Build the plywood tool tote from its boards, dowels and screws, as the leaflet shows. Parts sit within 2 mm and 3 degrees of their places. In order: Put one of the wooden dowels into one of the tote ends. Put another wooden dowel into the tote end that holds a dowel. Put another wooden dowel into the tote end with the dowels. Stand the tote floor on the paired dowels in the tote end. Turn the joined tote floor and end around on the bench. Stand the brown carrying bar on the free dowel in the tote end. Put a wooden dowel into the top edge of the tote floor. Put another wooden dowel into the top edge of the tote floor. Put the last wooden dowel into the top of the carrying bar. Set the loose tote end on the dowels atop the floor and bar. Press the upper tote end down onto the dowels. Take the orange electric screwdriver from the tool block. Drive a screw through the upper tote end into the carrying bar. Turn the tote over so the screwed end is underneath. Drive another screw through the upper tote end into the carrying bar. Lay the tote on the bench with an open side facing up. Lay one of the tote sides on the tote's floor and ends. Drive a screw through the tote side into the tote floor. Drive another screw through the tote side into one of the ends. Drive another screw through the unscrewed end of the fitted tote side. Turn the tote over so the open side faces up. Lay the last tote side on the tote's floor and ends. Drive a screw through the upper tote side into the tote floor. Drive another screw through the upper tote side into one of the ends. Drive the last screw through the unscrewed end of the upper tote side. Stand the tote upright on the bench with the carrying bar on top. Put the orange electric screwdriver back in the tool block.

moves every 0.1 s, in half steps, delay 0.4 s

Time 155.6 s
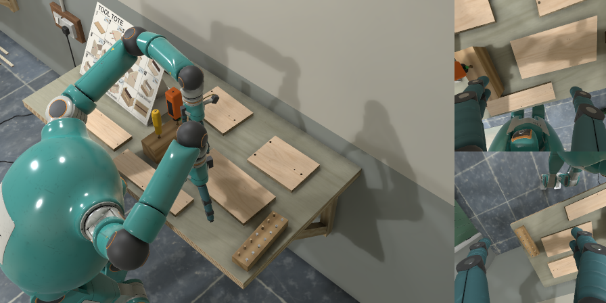C549 R476820491500600500458500591126t500425646i512574647m488574647e440787430 L470851575499600500543500410126t500575645i512426647m488426647e423804632

hold
L500502506500504500500
L502504518500508500500
L505510540500518500500
L509516562500530500500
L512522586500542500500
L514524602500548500500
L514526612500554500500
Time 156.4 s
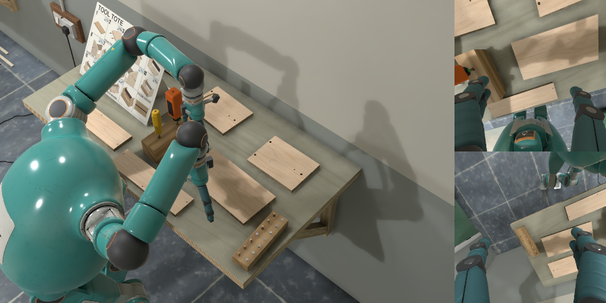C549 R476820491500600500458500591126t500425646i512574647m488574647e440787430 L470852579499600500537500407126t500575645i512426647m488426647e422805635

L514528614502556500500e463530545
L514530616502556498500e463528541
L516528614500556498500e467526535
L516528612500558500500
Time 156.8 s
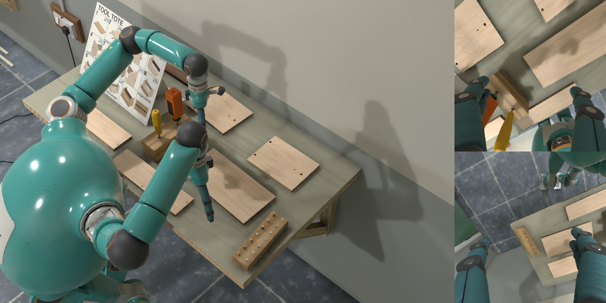C549 R476820491500600500458500591126t500425646i512574647m488574647e440787430 L473857599499600499503499400126t500575645i512426647m488426647e416813645

L514528614502558500500
L512526604502552500500
L512522590502544498500
L509516566502534498500
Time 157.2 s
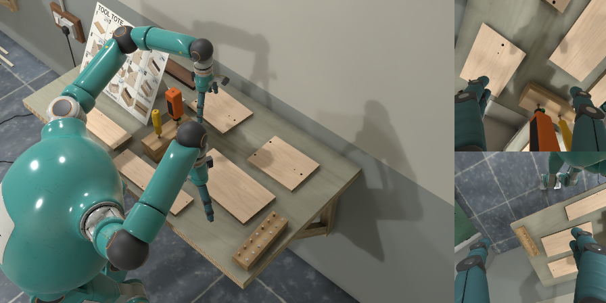C549 R476820491500600500458500591126t500425646i512574647m488574647e440787430 L476863624500600499462499407126t500575645i512426647m488426647e409819653

L507510542502522500500
L504504520500512500500
L500502508
hold
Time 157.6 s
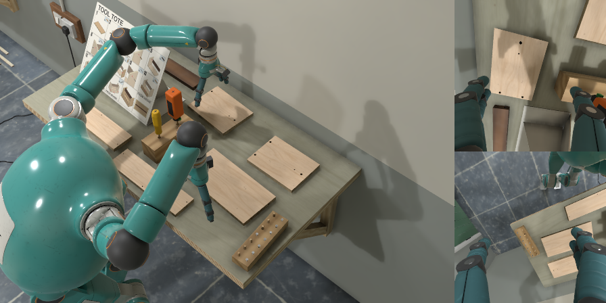C549 R476820491500600500458500591126t500425646i512574647m488574647e440787430 L479868644500600500434500424126t500575645i512426647m488426647e406823656

L500500500
hold
hold
hold
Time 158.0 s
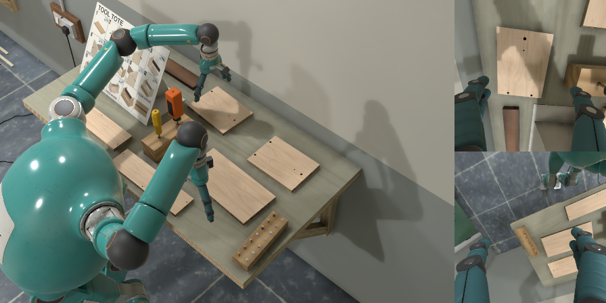C549 R476820491500600500458500591126t500425646i512574647m488574647e440787430 L479869646500600500430500428126t500575645i512426647m488426647e406824656

B500499500
B501496501
L500500498 B502492502
B503487502
B504483503
B505479504
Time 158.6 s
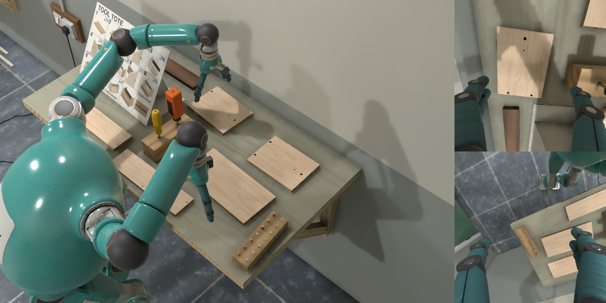C549 R476820491500600500458500591126t500425646i512574647m488574647e441787430 L479869646500600500431500428126t500575645i512426647m488426647e407824656

B505476505
B506473505
B507470505
B507467506
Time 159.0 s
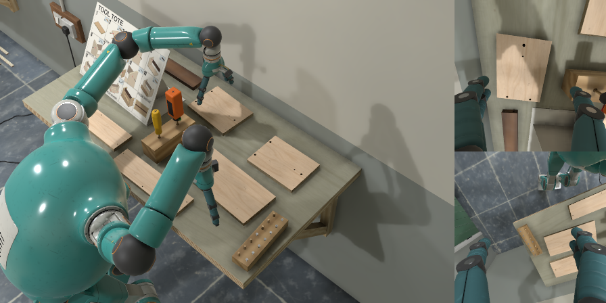C549 R481820486500600500457500590126t500425646i512574647m488574647e446787425 L483869641500600500431500427126t500575645i512426647m488426647e410824651

B508465507
B508464507
B508463507
B509462507
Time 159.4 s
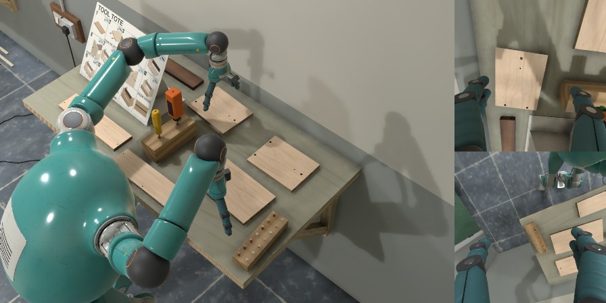C549 R490820478500600500455500589126t500425646i512574647m488574647e456787416 L489869633500600500433500426126t500575645i512426647m488426647e416824641

B509462507
B509462507
B508462507
B508463507
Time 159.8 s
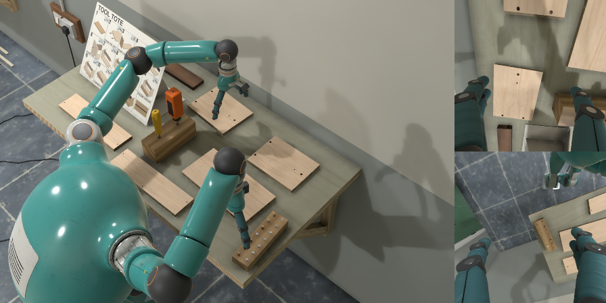C549 R501820467500600500453500588126t500425646i512574647m488574647e468787405 L497869622500600500434500425126t500575645i512426647m488426647e424824629

B508466507
B508468506
B507470506
B506472505
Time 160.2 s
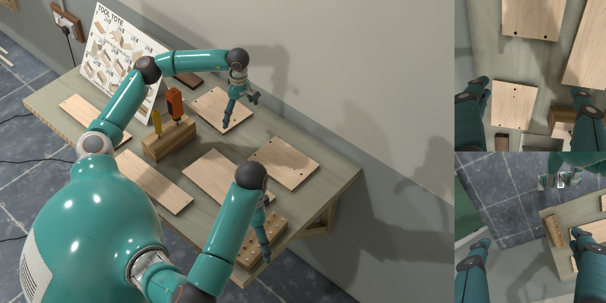C549 R513820457500600500451500587126t500425646i512574647m488574647e481787394 L505869612500600500436500423126t500575645i512426647m488426647e432824617

B505476505
B504479504
B504483503
B503487502
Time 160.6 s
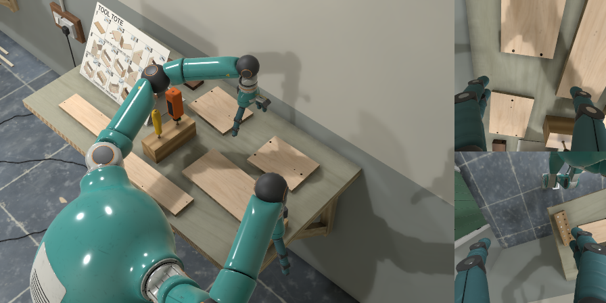C549 R523820449500600500450500587126t500425646i512574647m488574647e492787385 L512869604500600500437500422126t500575645i512426647m488426647e439824608

B502491502
B501495501
hold
hold
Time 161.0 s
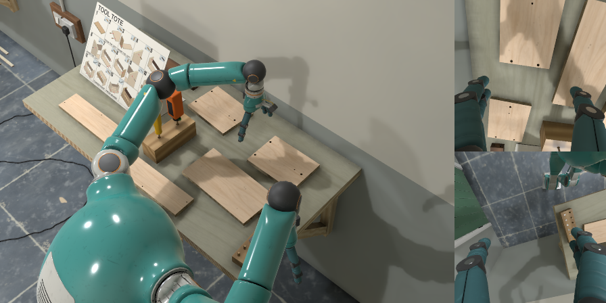C549 R528820444500600500449500586126t500425646i512574647m488574647e498787380 L517869599500600500438500422126t500575645i512426647m488426647e443824602

hold
hold
hold
hold
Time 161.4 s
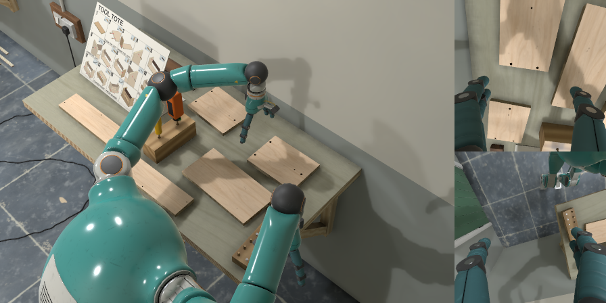C549 R529820443500600500449500586126t500425646i512574647m488574647e499787380 L517869598500600500438500422126t500575645i512426647m488426647e443824601

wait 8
L500500494500502500500t500492500i500508500m500508500
L498500484500506500500t500488500i500512500m500512500
L495502470500512500500t500489500i500511500m500511500
L493504458500518500500t500491500i500511500m500511500
L491504442500524500500t500493500i500511500m500511500
L490504426500530500500t500494500i500511500m500511500
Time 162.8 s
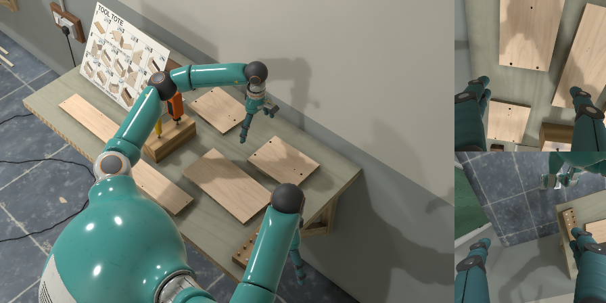C549 R529820443500600500449500586126t500425646i512574647m488574647e499787380 L517869597500600500437500422122t500570646i512431647m488431647e443824601

L490506416500532500500t500494500i500511500m500511500
L488506412500534500500t500494500i500511500m500511500
L486506412500536502500t500493500i500511500m500511500
L488506412500536502500t500492500i500511500m500511500
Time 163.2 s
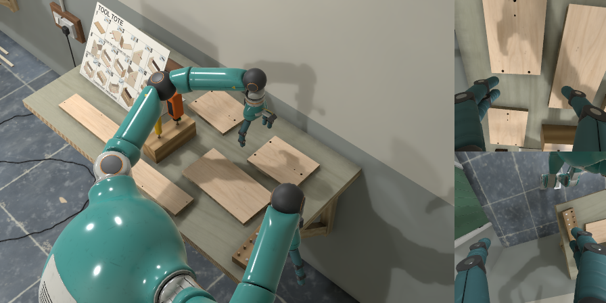C549 R529820443500600500449500586126t500425646i512574647m488574647e499787380 L515870587500600500426500433096t500558646i512445647m488445647e443824601

L488506410500536500500t500491500i500512500m500512500e526494485
L488506410498536500500t500491500i500512500m500512500
L488506410498536500500t500491500i500512500m500512500
L488506410500536500500t500491500i500513500m500513500
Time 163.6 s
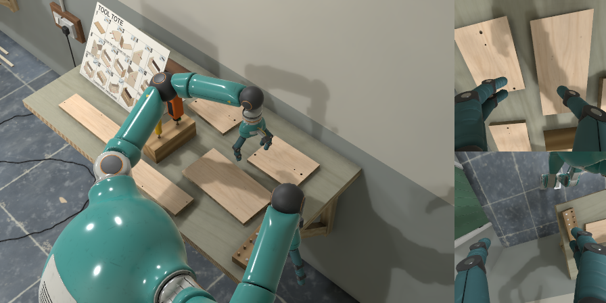C549 R529820443500600500449500586126t500425646i512574647m488574647e499787380 L513871568500600500411500454075t500551646i512458647m488458647e447824600

L488506412500536500500t500489500i500512500m500512500
L488506410500536500500t500488499i500506499m500506499
L488506410500536500500t500487499i500505499m500505499
L488506410500536502500t500487500i500503500m500503500e547494459
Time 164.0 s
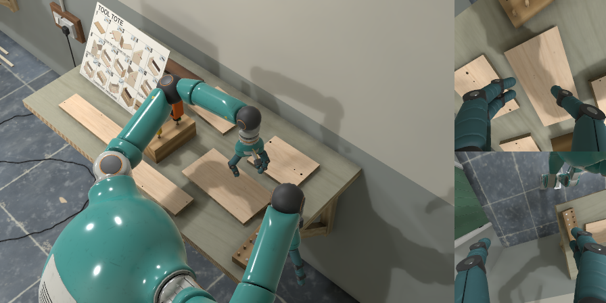C549 R529820443500600500449500586126t500425646i512574647m488574647e499787379 L510872549500600500402500479050t500540646i512472647m488472647e454824595

L488506412500536502500t500497499i500504499m500504499
L488506412500536500500t500486495i500513496m500513496
L488506410498536500500t500497499i500501499m500501499
L488506412498534500500t500487496i500507498m500507498
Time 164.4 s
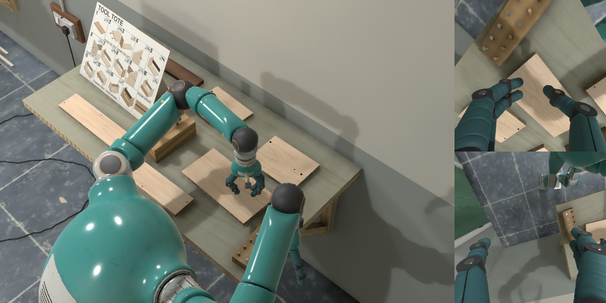C549 R529820443500600500449500586126t500425646i512574647m488574647e499787380 L507873529500600500400500506027t500526645i512482646m488482646e464823587

L488508416500534500500t500503502i500494502m500494502
L488510424500532500500
L491516436500526500500t500506503i500494502m500494502
L495520450500520500500
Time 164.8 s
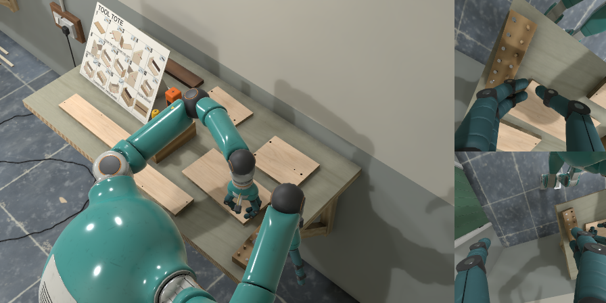C549 R529820443500600500449500586126t500425646i512574647m488574647e499787380 L504875510500600500406500533010t500516643i512488645m488488644e474823576

L497524468498512500500
L498526482498508500500e508510488
L498526492
L500522496
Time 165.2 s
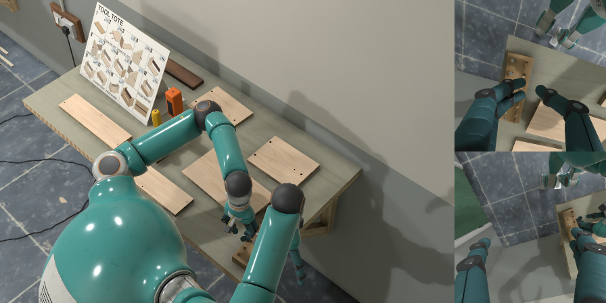C549 R529820443500600500449500586126t500425646i512574647m488574647e499787380 L502877495500600501415500552017t500518645i512484646m488484646e481825565

L500516500
L500508502
hold
hold
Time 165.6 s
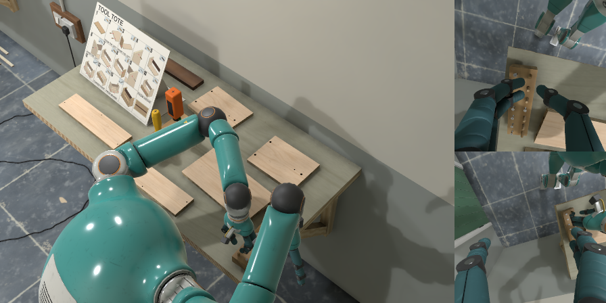C549 R529820443500600500449500586126t500425646i512574647m488574647e499787379 L501883491500600500418500557018t500519645i512483646m488483646e483827563

hold
hold
hold
L500502498
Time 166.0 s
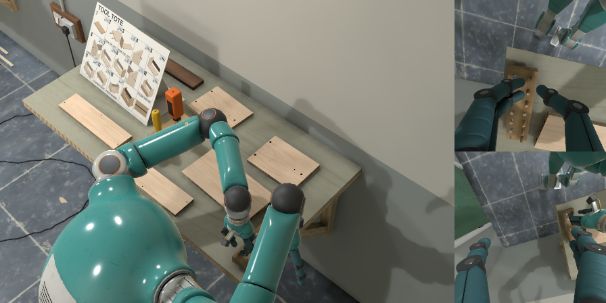C549 R529820443500600500449500586126t500425646i512574647m488574647e499787379 L501884491500600500418500557018t500519645i512483646m488483646e483828564

L500506498
L500510498
L500514498
L500518498
L502522498
L502520500
L500516500
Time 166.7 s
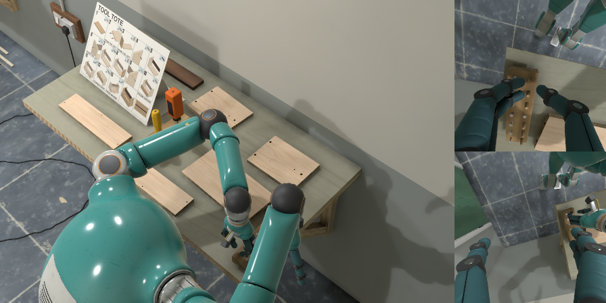C549 R529820443500600500449500586126t500425646i512574647m488574647e499787379 L501886491500600500418500557018t500519645i512483646m488483646e483829563

L500512500
L500508500
L500504500502500500500
hold
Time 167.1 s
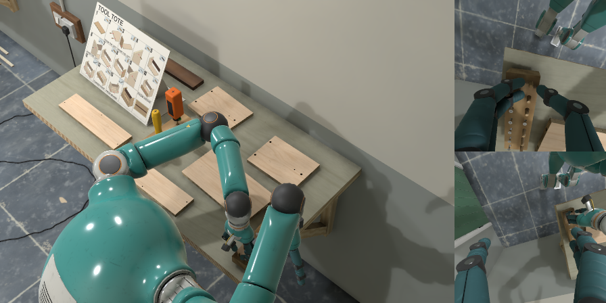C549 R529820443500600500449500586126t500425646i512574647m488574647e499787379 L502890491500600500418500557018t500519645i512483646m488483646e483832563

hold
Li500498501m500498501
Lt500496500i500502501m500503501
L498500502t500495500i500503501m500504501
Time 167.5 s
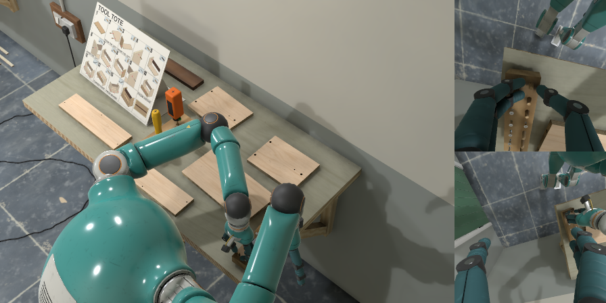C549 R529820443500600500449500586126t500425646i512574647m488574647e499787379 L502891490501600500418500557017t500519645i512484646m488484646e484832563

L498498502t500495500i500504500m500505500
Lt500495500i500505500m500506500
Lt500495500i500505500m500506500
Lt500495500i500505500m500505500
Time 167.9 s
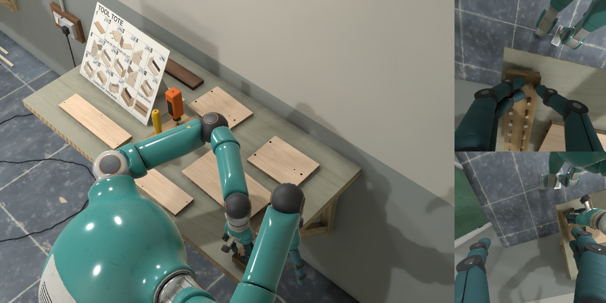C549 R529820443500600500449500586126t500425646i512574647m488574647e499787379 L502891490501600500418500557013t500516645i512485647m488485647e484832563

Lt500495500i500505500m500506500
Lt500499499i500501499m500502499
Lt500497498i500503498m500503498
Lt500496498i500504498
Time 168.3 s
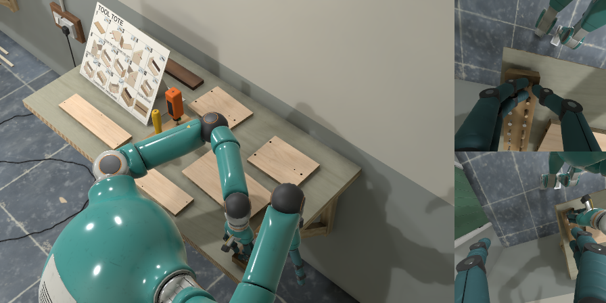C549 R529820443500600500449500586126t500425646i512574647m488574647e499787379 L501891491500600500418500557002t500510646i512490647m488492647e484832563

Lm500502499
hold
Li500505499
Li500505498
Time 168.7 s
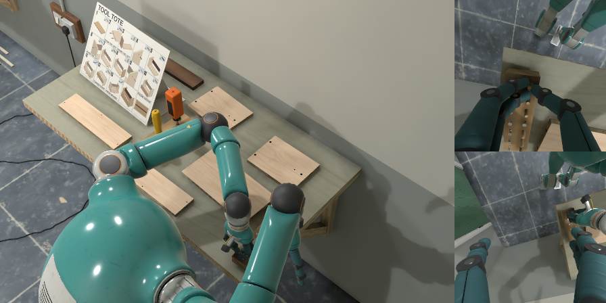C549 R529820443500600500449500586126t500425646i512574647m488574647e499787379 L501891491500600501418500557000t500509645i512491647m488496645e484831563

hold
hold
hold
L500496500
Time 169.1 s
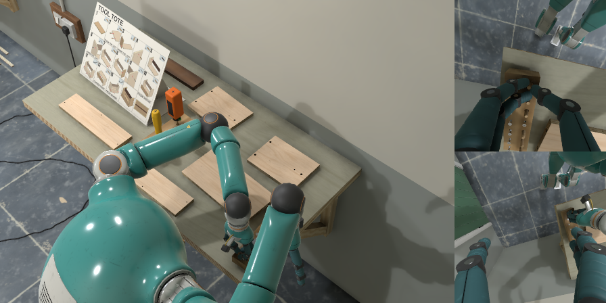C549 R529820443500600500449500586126t500425646i512574647m488574647e499787379 L501891491500600500418500557000t500508645i512491647m488497645e484832563

L500490500
L500480500
L500472500
L502468508498498500500
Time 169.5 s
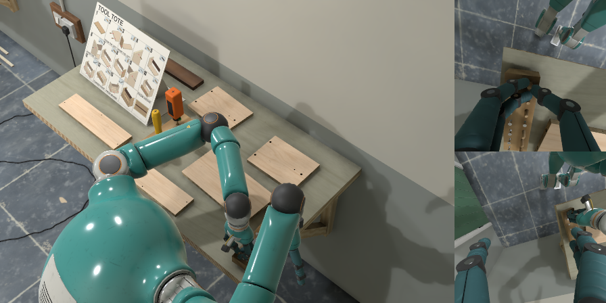C549 R529820443500600500449500586126t500425646i512574647m488574647e499787379 L501890491500600500418500557000t500508645i512491647m488497645e484831563

L502470520498494500500
L505476538500488500500t500498499i500504499m500499500
L507484556500484502500
L510490574500478502500
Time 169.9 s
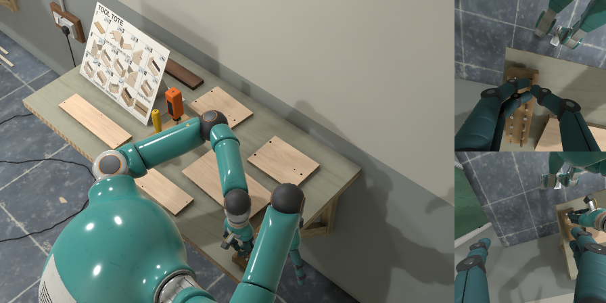C549 R529820443500600500449500586126t500425646i512574647m488574647e499787379 L502885491500600500417500556000t500508645i512491647m488497645e483829563

L510494588500474500500e455492563
L510498592500474500500
L510498592500474500500
L512498590500474500500
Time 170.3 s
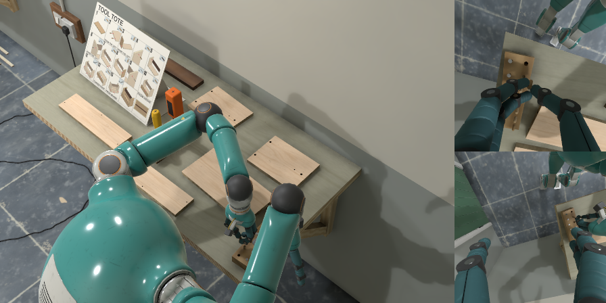C549 R529820443500600500449500586126t500425646i512574647m488574647e499787379 L503881503500600500411500546000t500509645i512491647m488496645e477827573

L512498592502474500500
L512498592502474500500
L512498592500474500500
L510498590500474500500
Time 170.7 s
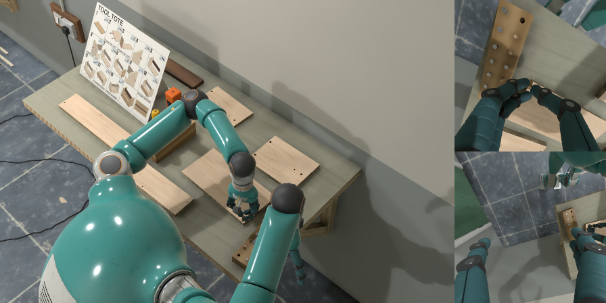C549 R529820443500600500449500586126t500425646i512574647m488574647e499787379 L506880522500600499404500528000t500509645i512491647m488496645e467827586

L510498590500474500500
L512498590500474500500
L512498590500474500500e460494523
L512496592502472500500
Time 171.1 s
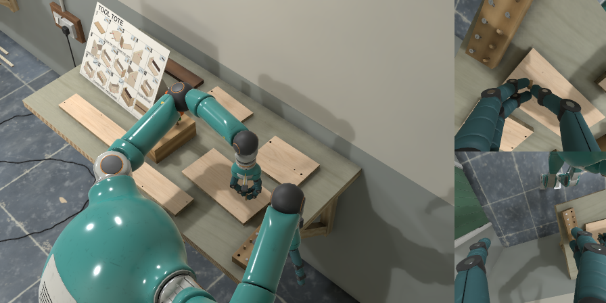C549 R529820443500600500449500586126t500425646i512574647m488574647e499787379 L508880542500600500400500509000t500509645i512491647m488496645e456828595

L510496590502474500500
L510498592500474500500
L512500592500474500500
L512498590502474500500
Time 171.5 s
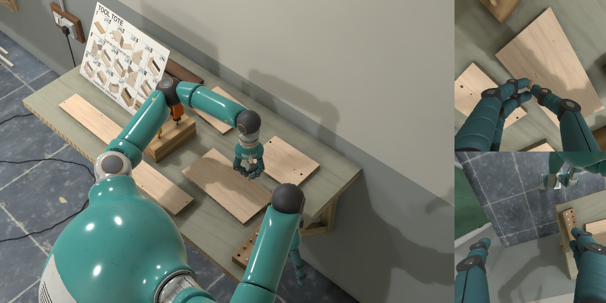C549 R529820443500600500449500586126t500425646i512574647m488574647e499787380 L511880562500600500401500489000t500509645i512491647m488496645e447828600

L510500586502474500500
L510508572500478498500
L507518558500484498500
L505526538502490500500
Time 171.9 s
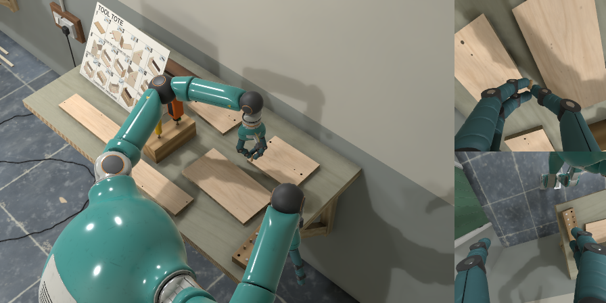C549 R529820443500600500449500586126t500425646i512574647m488574647e499787380 L513879581499600500405499469000t500509645i512491647m488496645e442829603

L502530518
L502526504500498500500
L502518500
hold
